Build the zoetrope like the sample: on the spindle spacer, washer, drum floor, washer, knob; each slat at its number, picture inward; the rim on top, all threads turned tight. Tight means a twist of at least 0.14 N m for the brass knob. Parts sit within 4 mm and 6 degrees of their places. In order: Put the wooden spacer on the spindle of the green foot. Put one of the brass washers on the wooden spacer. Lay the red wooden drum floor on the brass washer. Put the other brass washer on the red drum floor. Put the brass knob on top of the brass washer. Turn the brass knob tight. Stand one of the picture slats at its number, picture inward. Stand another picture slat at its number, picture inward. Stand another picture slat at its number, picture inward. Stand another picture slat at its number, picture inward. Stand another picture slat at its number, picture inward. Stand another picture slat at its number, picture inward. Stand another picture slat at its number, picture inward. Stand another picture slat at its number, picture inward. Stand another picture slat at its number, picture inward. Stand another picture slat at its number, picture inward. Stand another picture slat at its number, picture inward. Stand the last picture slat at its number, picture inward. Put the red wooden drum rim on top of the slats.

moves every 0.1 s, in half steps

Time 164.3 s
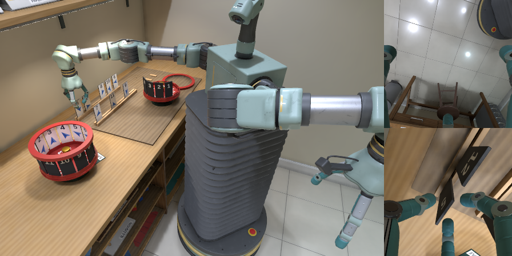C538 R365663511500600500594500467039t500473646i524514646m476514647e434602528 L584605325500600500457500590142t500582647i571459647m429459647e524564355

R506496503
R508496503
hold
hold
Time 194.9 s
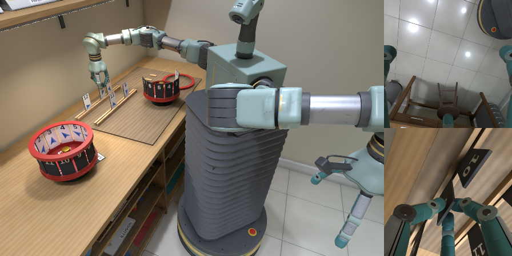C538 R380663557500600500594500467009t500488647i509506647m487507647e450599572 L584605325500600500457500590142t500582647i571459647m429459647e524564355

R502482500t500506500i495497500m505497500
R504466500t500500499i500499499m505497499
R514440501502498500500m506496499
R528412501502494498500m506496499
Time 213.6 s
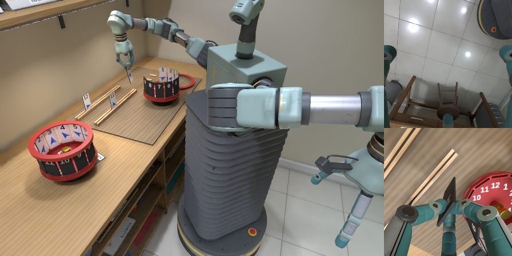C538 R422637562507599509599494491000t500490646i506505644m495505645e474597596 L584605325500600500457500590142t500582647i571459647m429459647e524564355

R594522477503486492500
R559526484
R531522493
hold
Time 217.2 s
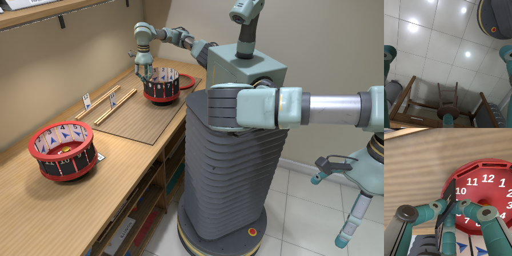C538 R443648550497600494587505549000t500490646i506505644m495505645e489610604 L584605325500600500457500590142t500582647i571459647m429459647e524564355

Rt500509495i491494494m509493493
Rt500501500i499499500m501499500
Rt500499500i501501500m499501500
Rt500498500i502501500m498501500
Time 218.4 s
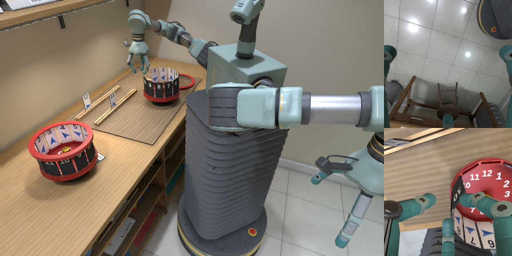C538 R438634548498600494591505542038t500472647i523513646m477514646e482602601 L584605325500600500457500590142t500582647i571459647m429459647e524564355

R372494440504564496500e401422429
R359526433506576495500e396436417
R363560434506582495500e399460413
R380598443506584497500e410492418
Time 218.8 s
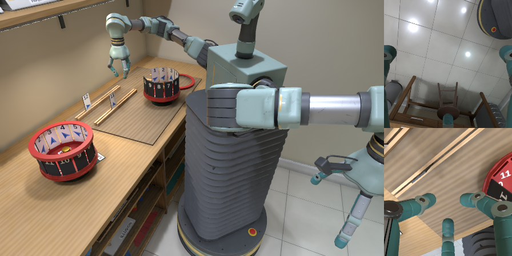C538 R415638537500600498600500501039t500472647i524514646m477514646e466592589 L583605325500600500457500590142t500582647i571459647m429459647e524564355

R405622455504576498500e427516430
R433630468504560500500
R458616480502542502500
R479588490500524502500
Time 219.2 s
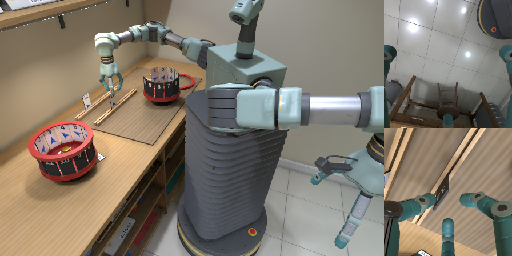C538 R404657532501600500595499470039t500472647i524514646m477514646e456595580 L584605325500600500457500590142t500582647i571459647m429459647e524564355

R492558497
hold
hold
R502502500
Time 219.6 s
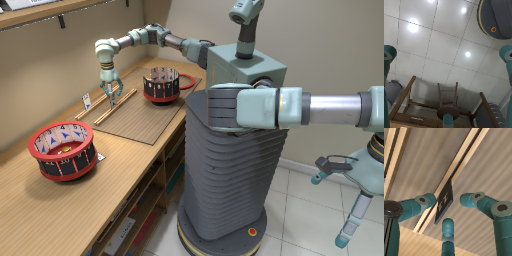C538 R403663532500600500594500467039t500472647i524514646m477514646e455598579 L584605325500600500457500590142t500582647i571459647m429459647e524564355

hold
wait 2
R500498502t500505500i496498500m504498500
R496498502502500502500
Rt500505500i496498500
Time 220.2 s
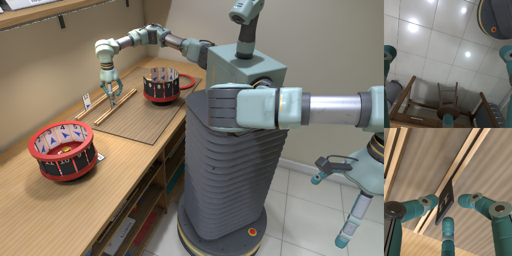C538 R402663532500600500594500467031t500477647i521512646m479512646e455598579 L584605325500600500457500590142t500582647i571459647m429459647e524564355

Rt500505500i496497500m504498500
Rt500505500i496497500m503498500
Rt500505500i496497500m504498500
Rt500505500i496498500m504498500
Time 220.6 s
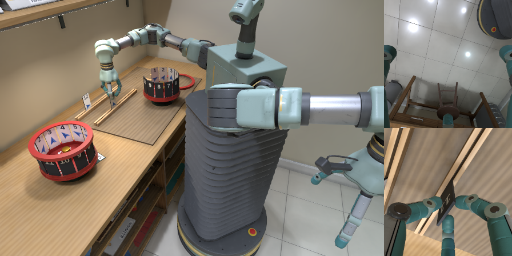C538 R402663532499600500594501467021t500483647i516509647m483510646e455598579 L584605325500600500457500590142t500582647i571459647m429459647e524564355

Rt500505500i496498500m504498500
Rt500505500i496498500m504497500
Rt500505500i495498500m504497500
R502496500t500505500i495498500m504497500
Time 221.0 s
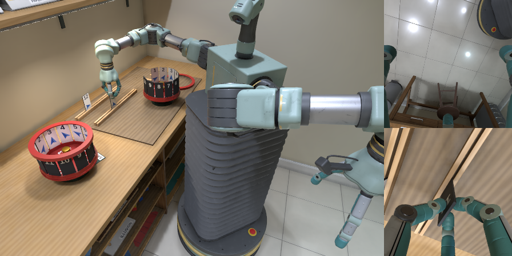C538 R402663532499600500594501467010t500489647i511507647m488507647e455598579 L584605325500600500457500590142t500582647i571459647m429459647e524564355

R502492500i495497500m504497500
R502484502t500500499i500499500m505497500
R504474502t500502499i499498499m501499499
R509454505500498498500t500509496i492494495m507495496
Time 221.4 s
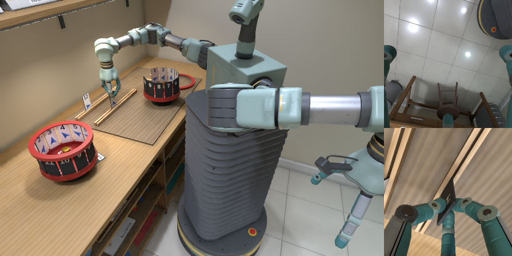C538 R402662532500600500594501467007t500488647i510506647m491506647e455597579 L584605325500600500457500590142t500582647i571459647m429459647e524564355

R515434513502494498500t500516492i484490490m513492491
R533418527504490496500t500519489i481487486m518488487
R552410543507484493500i484487488m515488488
R576418563509478491500i486487489
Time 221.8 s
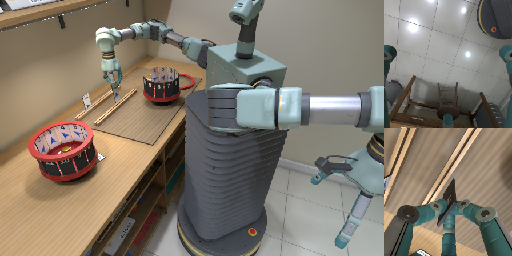C538 R407649537502600503596499472001t500491647i505506645m494506645e458593582 L584605325500600500457500590142t500582647i571459647m429459647e524564355

R594434580509474489500t500517490m514488489
R605454591509474487500
R609474592509474487500
R600486585509476489500
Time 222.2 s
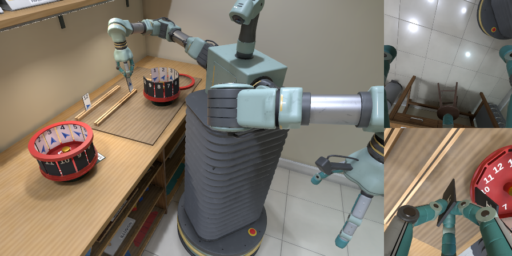C538 R423642550507599508599495486001t500491647i505506645m494505645e469594592 L584605325500600500457500590142t500582647i571459647m429459647e524564355

R587494572507480489500
R565498552505486491500i487486489m513487489
R546498536503490494500
R526498520
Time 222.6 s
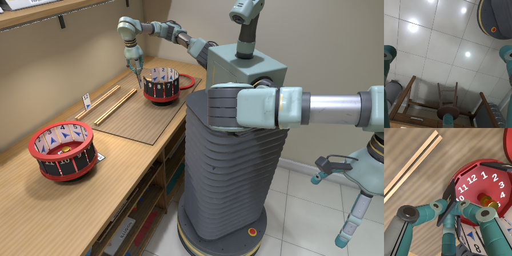C538 R433642559510599511599491494000t500491647i505505645m494505645e477600598 L584605325500600500457500590142t500582647i571459647m429459647e524564355

hold
hold
Ri488485490m512486490
hold
hold
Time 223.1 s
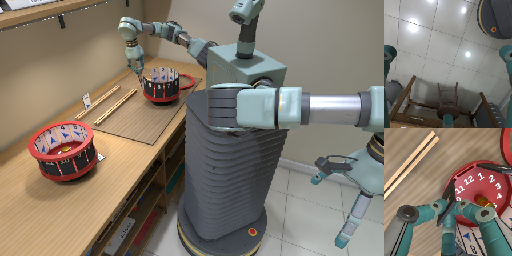C538 R434642560510599512599490495000t500491647i505505645m493505645e478601599 L584605325500600500457500590142t500582647i571459647m429459647e524564355

R508500501503496510500
R514502503503494516500
R520504502503494516500
R524504502
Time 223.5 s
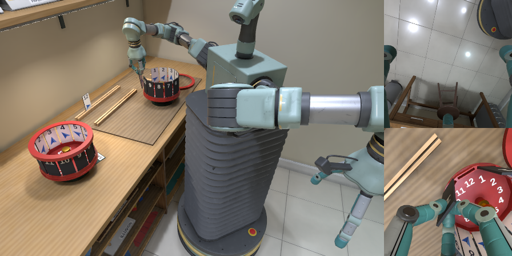C538 R436642560504599513600497497000t500491647i505505645m493505645e481602600 L584605325500600500457500590142t500582647i571459647m429459647e524564355

R522504500
R518506500500500502500t500519489i489485490m511486490
R514506499
R510508499
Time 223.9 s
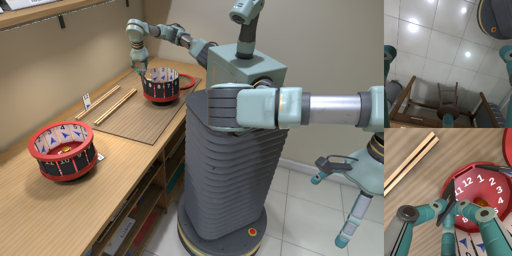C538 R438644560502599514600498497000t500491647i505505645m493505645e483604601 L584605325500600500457500590142t500582647i571459647m429459647e524564355

R510504497498496502500
R508502495496490502500
R508502495492486505500i490485491m510486491
R508504497488484505500
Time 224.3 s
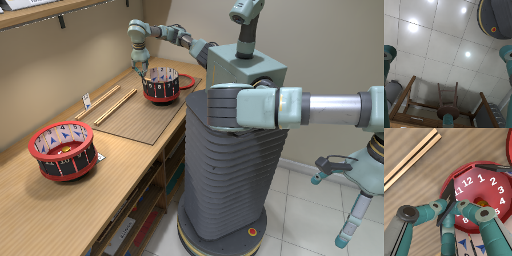C538 R439644559500599512600499501000t500491647i505505645m493505645e484605602 L584605325500600500457500590142t500582647i571459647m429459647e524564355

R510506497484480505500
R512510495484474505500
R515512485484462505500
R516514474488452505500i491485490m509486491
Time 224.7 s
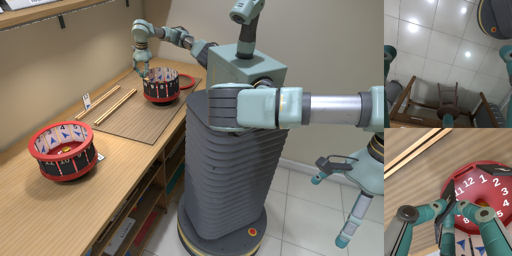C538 R440645557496600503598504517000t500491647i505505645m493504645e488609604 L584605325500600500457500590142t500582647i571459647m429459647e524564355

R517516466492446503500
R517518464496446500500
R515516468498454498500t500520488i492485492m508486492
R514502475498462500500
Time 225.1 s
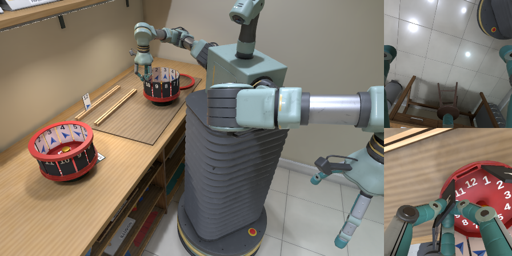C538 R442648552495600499590505543000t500490647i505504645m493504645e489610604 L583605325500600500457500590142t500582647i571459647m429459647e524564355

R512498483498476500500
hold
R506496495500494500500i493484492
hold
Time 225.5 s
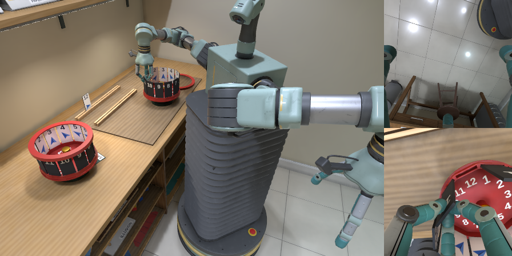C538 R443648550495600498586505551000t500490647i505504645m493504645e488609604 L584605325500600500457500590142t500582647i571459647m429459647e524564355

hold
hold
hold
hold
